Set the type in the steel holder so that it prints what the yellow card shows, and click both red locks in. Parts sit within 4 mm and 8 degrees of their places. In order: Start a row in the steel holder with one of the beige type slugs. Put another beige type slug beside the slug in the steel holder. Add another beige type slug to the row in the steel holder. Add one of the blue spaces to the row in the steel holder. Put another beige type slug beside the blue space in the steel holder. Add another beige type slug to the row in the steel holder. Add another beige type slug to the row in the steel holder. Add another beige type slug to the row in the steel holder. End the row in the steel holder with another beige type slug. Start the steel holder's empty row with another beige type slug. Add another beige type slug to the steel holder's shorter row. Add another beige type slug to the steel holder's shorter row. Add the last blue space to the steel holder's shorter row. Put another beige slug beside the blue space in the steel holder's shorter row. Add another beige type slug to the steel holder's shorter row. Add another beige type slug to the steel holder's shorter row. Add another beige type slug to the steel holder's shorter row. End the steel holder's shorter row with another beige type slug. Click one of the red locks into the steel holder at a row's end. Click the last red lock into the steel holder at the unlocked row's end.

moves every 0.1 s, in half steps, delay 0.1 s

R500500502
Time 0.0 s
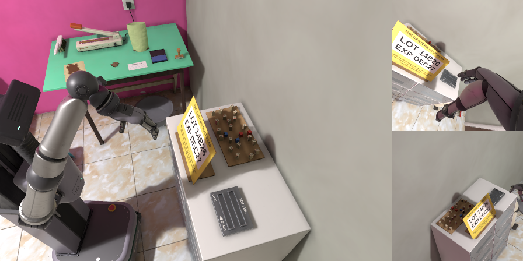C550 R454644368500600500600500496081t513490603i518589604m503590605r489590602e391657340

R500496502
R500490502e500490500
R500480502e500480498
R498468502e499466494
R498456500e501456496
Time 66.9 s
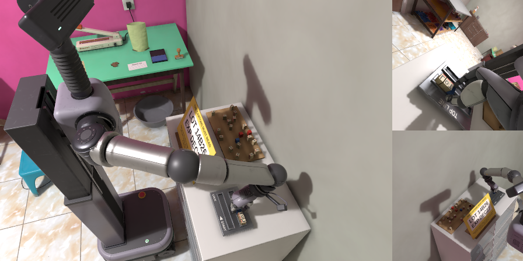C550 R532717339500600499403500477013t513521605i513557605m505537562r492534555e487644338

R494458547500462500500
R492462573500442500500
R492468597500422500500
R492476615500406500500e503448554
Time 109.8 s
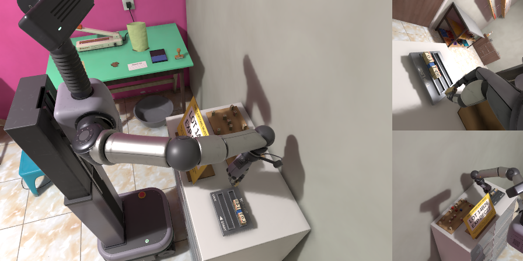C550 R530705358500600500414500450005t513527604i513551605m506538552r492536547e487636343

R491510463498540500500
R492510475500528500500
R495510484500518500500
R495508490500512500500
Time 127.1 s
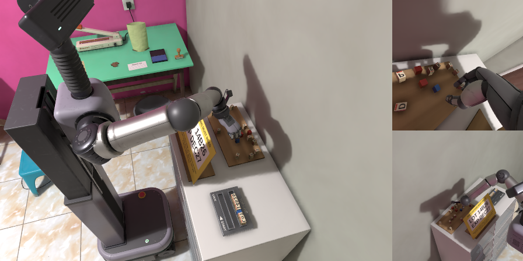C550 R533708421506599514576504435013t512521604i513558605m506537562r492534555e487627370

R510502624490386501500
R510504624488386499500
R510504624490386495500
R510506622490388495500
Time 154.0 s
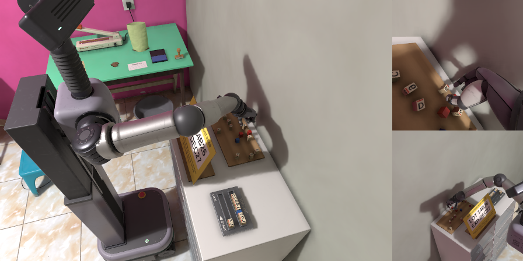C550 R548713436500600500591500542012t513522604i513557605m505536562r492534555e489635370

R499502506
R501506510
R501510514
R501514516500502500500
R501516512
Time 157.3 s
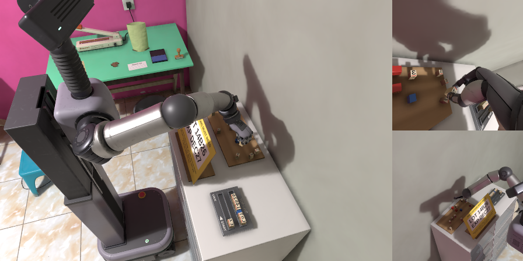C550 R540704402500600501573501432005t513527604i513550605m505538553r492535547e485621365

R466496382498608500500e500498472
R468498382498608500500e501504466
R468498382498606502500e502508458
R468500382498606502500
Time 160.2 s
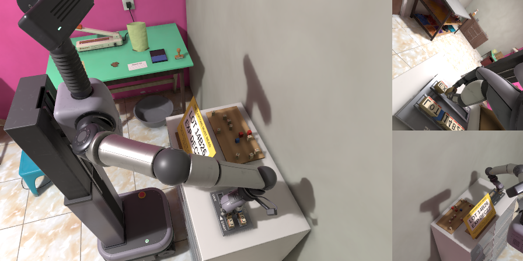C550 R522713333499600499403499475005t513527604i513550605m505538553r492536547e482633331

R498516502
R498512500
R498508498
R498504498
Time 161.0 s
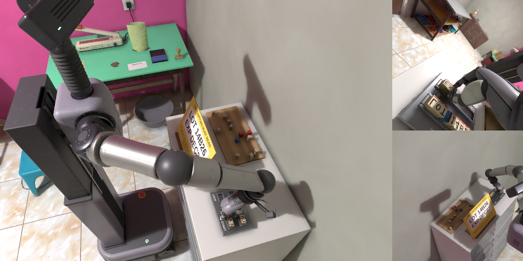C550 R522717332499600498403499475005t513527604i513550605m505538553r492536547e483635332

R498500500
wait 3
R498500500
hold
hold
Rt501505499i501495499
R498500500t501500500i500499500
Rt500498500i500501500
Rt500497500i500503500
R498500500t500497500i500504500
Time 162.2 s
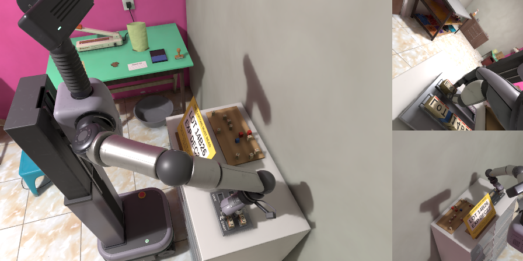C550 R522717332499600498403499475007t512525605i513551606m505538553r492536547e483636332

Rt500497500
Ri499504500m500500502r500499502
Rm500501503r500499504
Rm500500504r500499504
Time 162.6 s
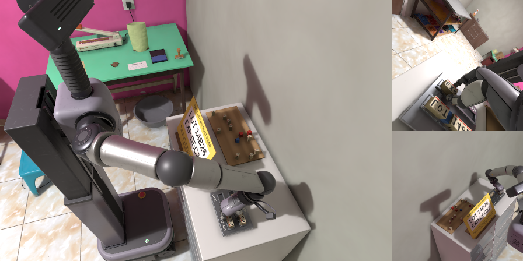C550 R522718332499600498403499475012t512522605i513555606m505538553r492536547e483636332

Rm500499506r500499505
R498494502r500499505
R498484502m500499504
R499474508500494500500m500500503
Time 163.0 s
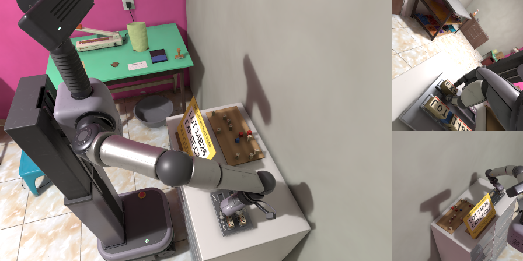C550 R522717332499600498403499475013t512522604i512557606m505537559r492534553e483636332

R504466520500480500500r500500501
R509464539500462500500
R515470561500440500500
R521476579500422500500
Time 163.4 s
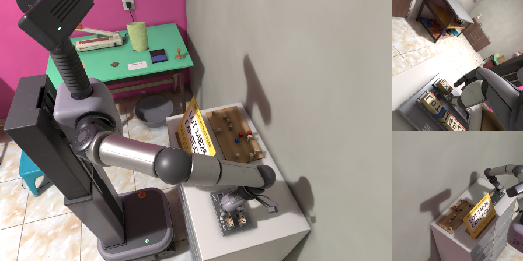C550 R523713334499600498406499466013t512521604i512557606m505537562r492534555e483633333

R524482592500408500500
R526486600500398500500e510466567
R527488606502394500500
R525490606500392500500
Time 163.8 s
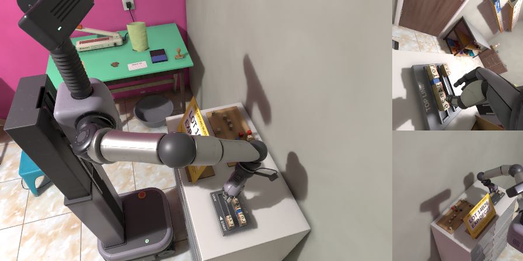C550 R528710350500600498438499422013t512521605i512557606m505537562r492534555e485626344

R525492606500392500500
R525494606500392500500
R525496606502392500500
R523498606502392500500
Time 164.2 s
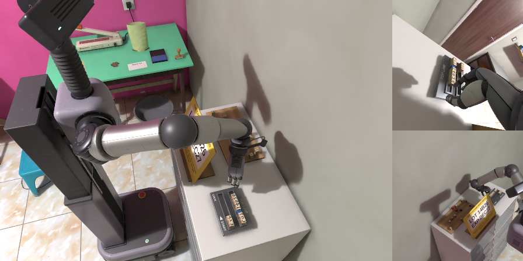C550 R532709365501600499486499401013t512521605i512557606m505537562r492534555e485623351

R523498606502390500500
R521498605500390500500
R521498605500390500500
R519500605500392500500
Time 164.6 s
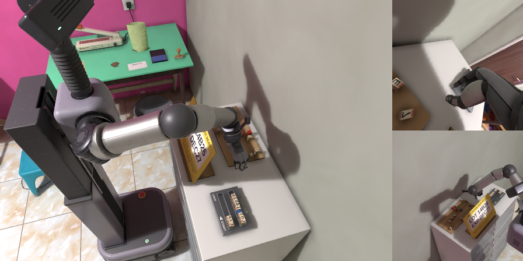C550 R536709382500600500546500411013t512521605i512557606m505537562r492534555e484621357

R517502603500392500500
R515504603500390500500
R513506601502390500500
R510508593502396500500
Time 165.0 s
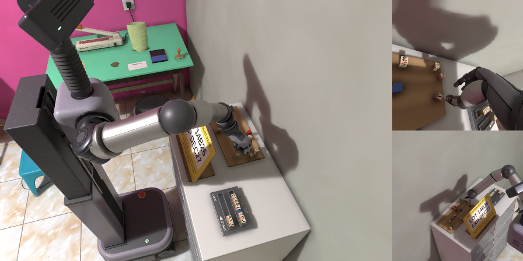C550 R539709398500600500589500454013t512521605i512557606m505537562r492534555e484620359

R505510582502406500500
R500510566500420500500
R494510551500436500500
R491510535502452500500
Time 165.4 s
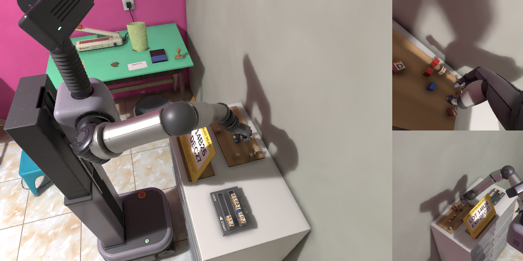C550 R540711412500600499600500507013t512521605i512557606m505537562r492534555e485622359

R488510523502466500500
R487510511502478500500
R486508505
R488506501500494500500
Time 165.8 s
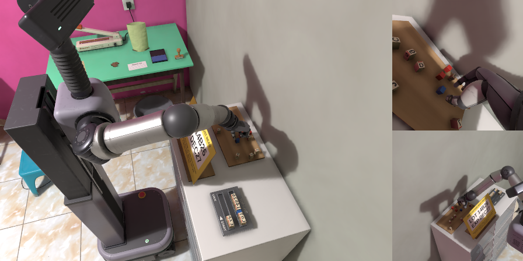C550 R539713417500600500595500530013t512521605i512557606m505537562r492534555e486623358

hold
hold
hold
hold
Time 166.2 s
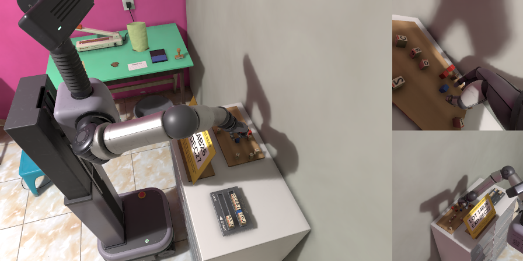C550 R538714417500600500595500532013t512521605i512557606m505537562r492534555e486623358

R498502504500502500500
R499506510
R501512514500504498500
R501516514500504498500
R501518512
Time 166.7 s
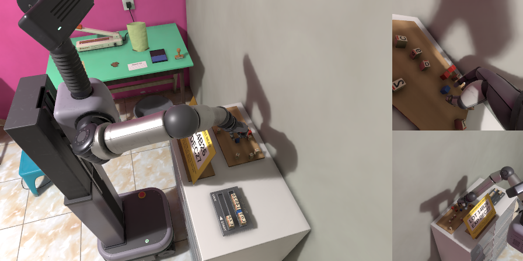C550 R538715418500600500595500531013t512521605i512557606m505537562r492534555e486624359

R499520508500502500500
R498520504
R498518502
R498514500
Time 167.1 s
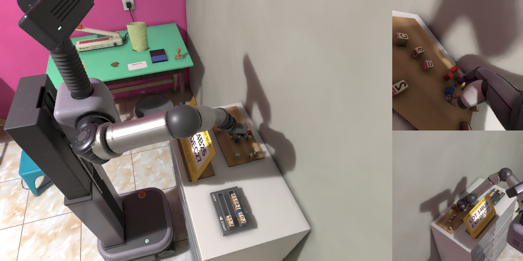C550 R538719419500600500595500530013t512521605i512557606m505537562r492534555e487627361

R498510500t500504500i500494500
R498506500t501505500i501494500
Rt500505500i501493500
Rt500505500i501493500
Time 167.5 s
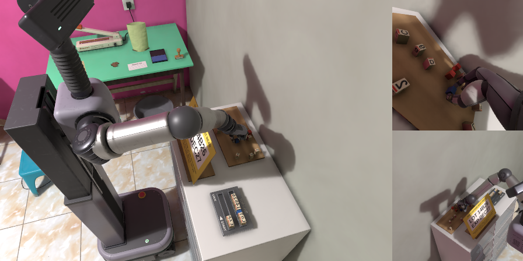C550 R538721419500600500595500530007t513525605i513553606m505537562r492534555e488628361

Rt500501499i500497499
Rt501505498i501494497m500500499
Rt501510497i502490496m500500497r500500497
Rt501511497
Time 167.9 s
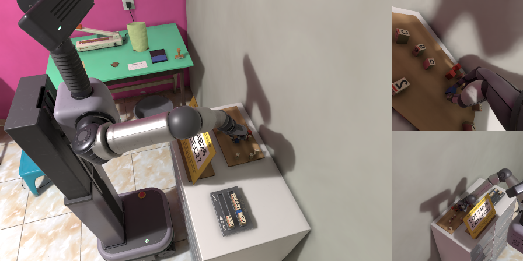C550 R538721419500600500595500530006t513525604i513550605m505537562r492534555e488628361

R498496502m500500497
R498488502m500500497r500500498
R498476502r500500498
R498458500m500500497r500500498
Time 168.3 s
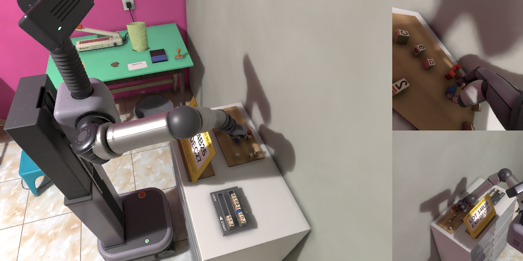C550 R538719419500600500595500530005t513526604i514550605m506537558r492534551e487627361

R496444496500506500500
R492440477500528500500m500500498r500500498
R488446451500554500500m500500498
R482458427500580500500
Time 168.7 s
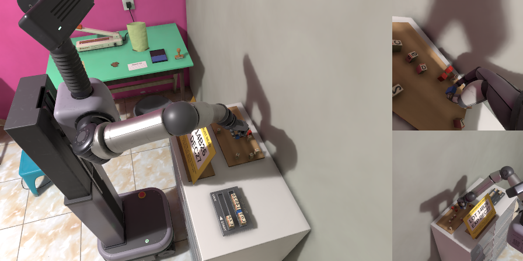C550 R538712417500600500597500522005t513526604i514550605m506537555r492534550e486623360

R480468411500598500500m500500498r500501498
R478478404498608500500
R477482400498612500500
R477486400498614500500
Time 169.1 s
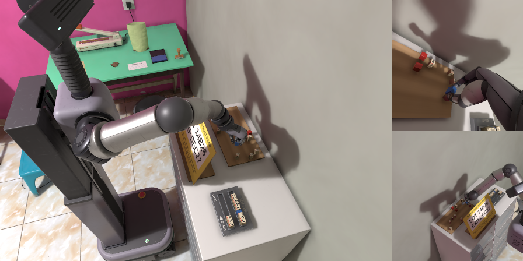C550 R535707403500600501595501470005t513526604i514550605m506537553r492535547e483617358

R477490400498614500500t502509497i501491497m500501499r500501499
R477492400498614500500
R477494400498614500500
R475496398498614500500
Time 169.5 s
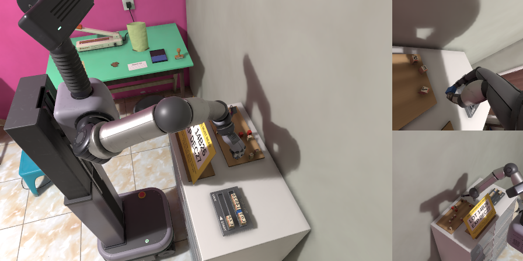C550 R532705387500600501559501419005t513526604i514550605m506538552r492536547e482616357

R475498398498614500500
R475498400498612500500
R477500400498612502500
R477500400500612502500
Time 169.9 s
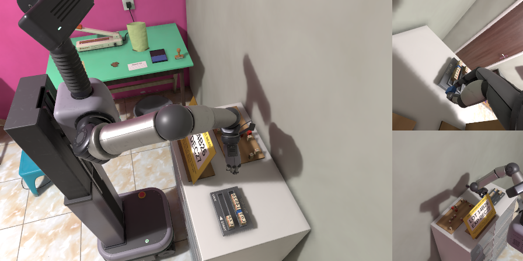C550 R528705370500600500499500400005t514526604i513550605m506538552r492536546e483618353

R477502400500612502500
R477504400498612500500
R478508402498610500500
R478508411498602500500
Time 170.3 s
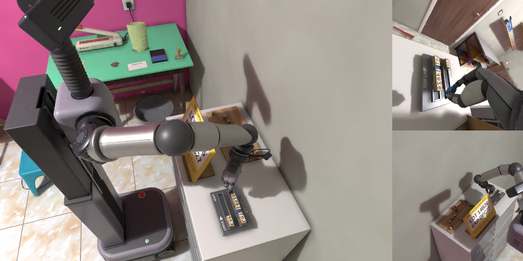C550 R525706352500600500434500425005t514526604i513550605m506538552r492536546e483624342

R479510421500590500500
R485510437500572500500
R488510451500556500500
R491508465498540500500
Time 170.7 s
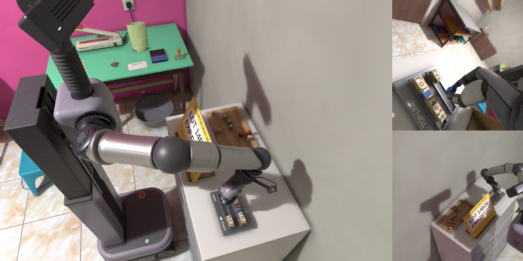C550 R522708341500600500409500458005t514526604i513550605m506538552r492536546e482627335

R492508477498528500500
R495508484500518500500
R495506490500512500500
R498506496
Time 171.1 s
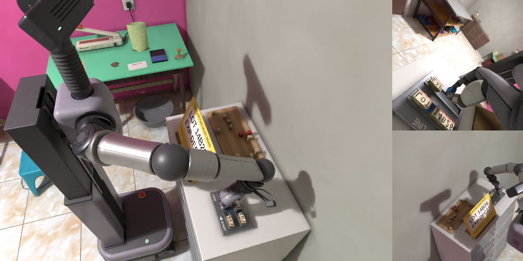C550 R521709337500600500404500473005t514526604i513550605m506538552r492536546e481630332

hold
hold
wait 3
R498504500500502500500
R498512500500504502500
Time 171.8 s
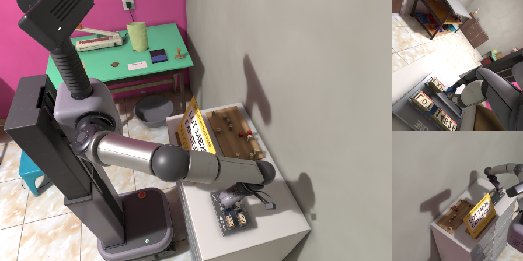C550 R521710336500600500403500475005t514526604i513550605m506538552r492536546e481630332

R498520502
R498524502
R498526502
R498524502
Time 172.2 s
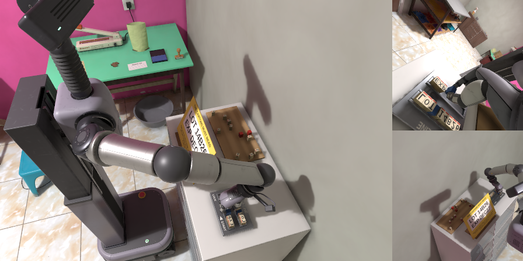C550 R521713336499600500403499476005t514526604i513550605m506538552r492536546e482632332

R498520502
R498516502
R498512500
R498508498
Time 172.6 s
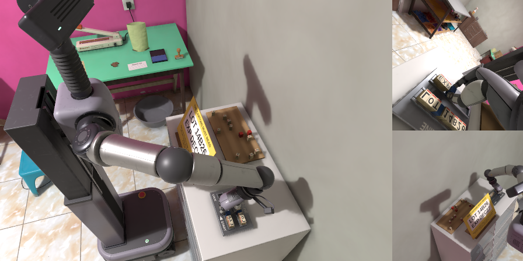C550 R521717336499600500403499476005t514526604i513550605m506538552r492536546e483634333

R500506498t500508498i501490497
R500502496
hold
R500500498
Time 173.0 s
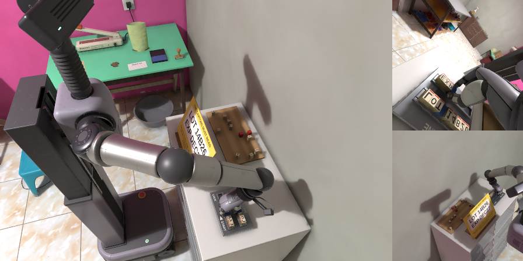C550 R521718336499600500403499476005t513526604i513550605m506538552r492536546e483635333

R498502500
hold
hold
hold
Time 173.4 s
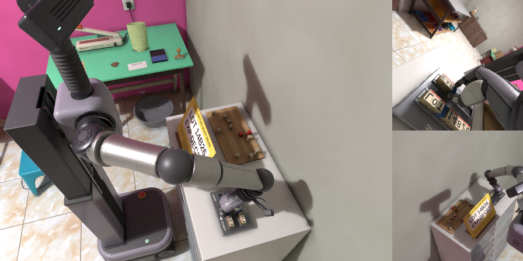C550 R521718336499600500403499476005t513526604i513550605m506538552r492536546e483635333

hold
Rt501505499i501495499
Rt500501500i500501500
Rt500499500i500502500
Rt500497500i500503500
Rt500496500i500503500
hold
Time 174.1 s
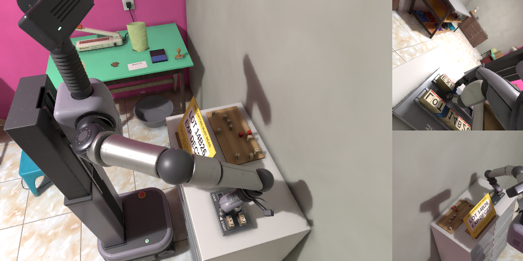C550 R521718335499600500403499476010t513523604i513553606m506538552r492536546e483635333

Rt500499500i499504500m500499504r500499503
Rm500499505r500498505
Rr500498507
Rt500499500m500498504
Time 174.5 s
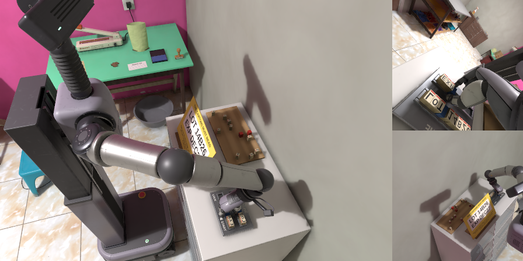C550 R521718335499600500403499476012t513522604i512557606m506537556r492534550e483635333

R498494502m500498504r500500504
R498484502
R501472512500496498500
R503462530498490496500m500501501r500500501
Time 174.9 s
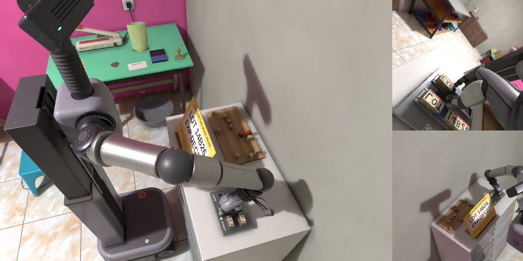C550 R521717336499600500403499476012t513521604i512558606m506535560r492534555e483635333

R507460562494482495500
R512466597489472491500
R517472629485462487500m499501501
R517480655483454483500
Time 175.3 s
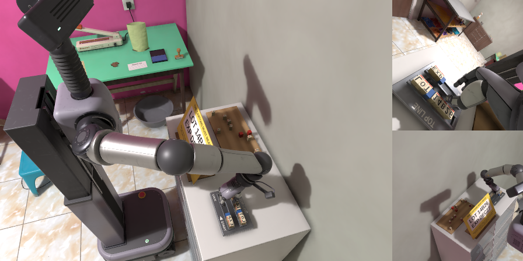C550 R523712346503600497406501466013t513521604i512558606m506536561r492534555e484630336

R518484669482450481500m500501501
R517490675484448477500e513484633
R515492677486446477500m500500501
R513496678488446475500
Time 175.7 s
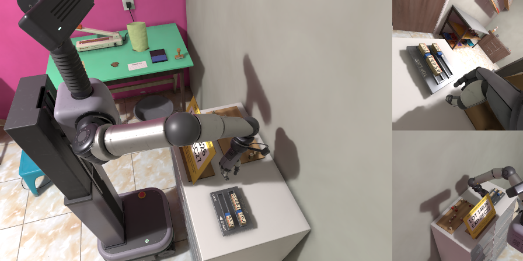C550 R527709372515598489420506441013t513521604i512558606m506537562r492534555e487627355

R511498678490444475500
R511500676492444475500
R509502676496444472500
R505506676498444472500
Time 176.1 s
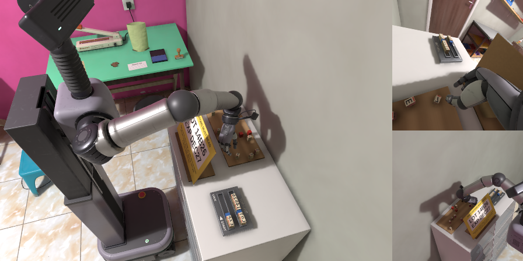C550 R531709404534594492446512416013t513521604i512558606m505536562r492534555e485629381

R500508667500446472500
R497512651500450474500
R492512623502458478500e475536564
R488514595502466482500e485534541
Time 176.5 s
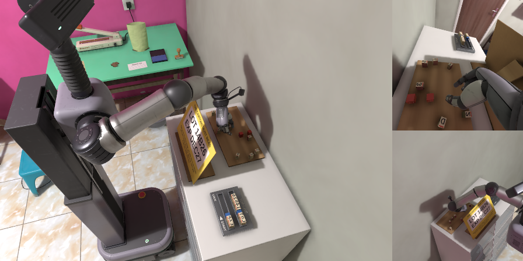C550 R531711427547588501471517406013t513521604i512558606m505536562r492534555e481633394

R484514568503474488500e494526521
R482514544503480490500e499516510
R482512526e502512504
R483508511e504506496
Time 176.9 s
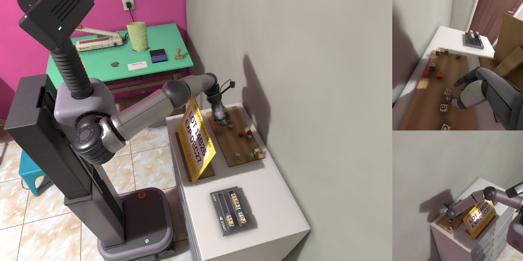C550 R529713439552584510487520403013t513521604i512558606m505536562r492534555e479638400

R488506503500496498500e505506494
R492502499
R494500499
hold
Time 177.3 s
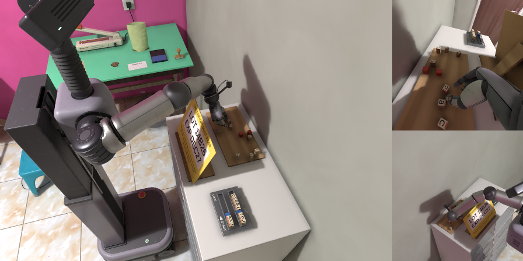C550 R528714439553584511489520403013t513521604i512558606m505536562r492534555e479639399

hold
hold
hold
R508502497
R518504495
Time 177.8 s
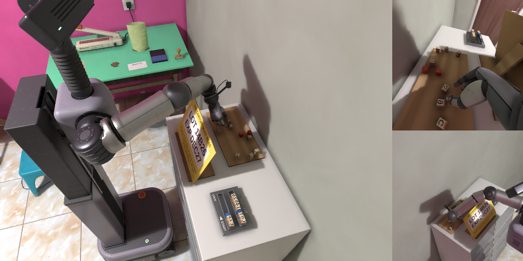C550 R527714439553584511489520403013t513521604i512558606m505536562r492534555e480638399

R523506492
R523508492
R516510495
R510512497
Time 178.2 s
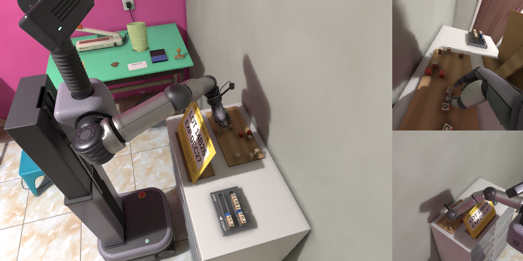C550 R531715438553584511489520403013t513521604i512558606m505536562r492534555e480640399

R504516498
R500522500
R498520500
R498514500t500503500i501494499
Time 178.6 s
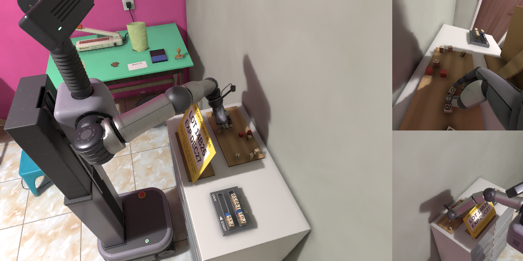C550 R532718438553584511489520403013t513521604i512558606m505536562r492534555e480643399

R498508500t500504501i501493500
Rt500504500
Rt500504500i500495500
Rt500505500i500497500
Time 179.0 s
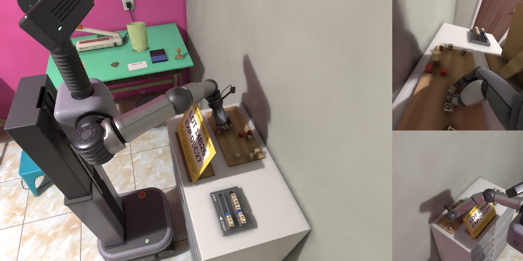C550 R532720438553584511489520403007t513524605i513552606m505536562r492534555e480644399

Rt500504499i500495499
Rt501508498i502491497m500500498r500500498
Rt501510497i502489496m500500497
R498498500t501510497r500500497
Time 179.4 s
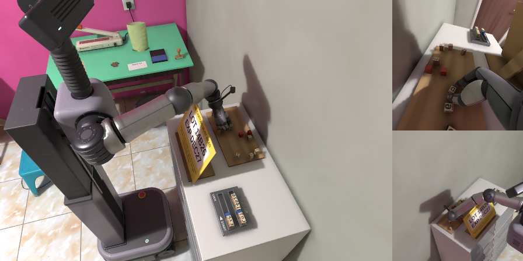C550 R532720438553584511489520403005t513526605i513550606m505536561r492534555e480644399

R498488500t501512497i501489497m500500497
R498476500m500500497r500500498
R500456498r500500498
R501442494500494500500
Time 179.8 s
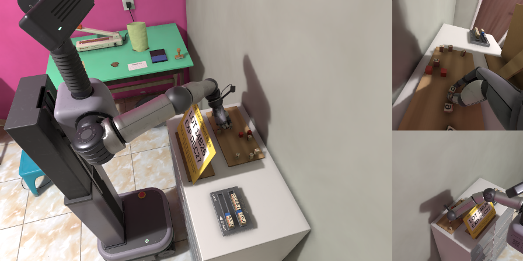C550 R532717438553584511489520403004t513527605i513550606m505536557r492534552e480642399

R510442475498470500500t501510497i502488496m500500497r500500498
R518450450498440500500
R526462426496414498500r500500498
R526472409496396498500m500501498r500501498
